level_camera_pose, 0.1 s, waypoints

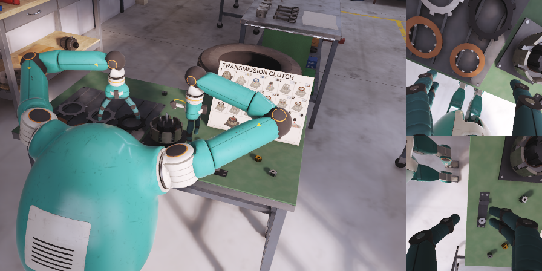R 20 775 1111, 0 100 1, 16 -1 99, 52, tips 0 -35 145, 12 34 146, -12 35 147. L -271 810 1263, 1 100 -1, 99 -1 11, 126, tips 0 75 145, 12 -74 147, -12 -74 147. Base. Camera 945, 5 57 82, 100 -8 0
R505694528500600501516499599052t500500500i500500500m500500500 L432703566501600499599499511126t500500500i500500500m500500500 B500500500

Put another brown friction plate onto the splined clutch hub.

Ri500501500 L426716568501600499599499511126t500501499m500501500
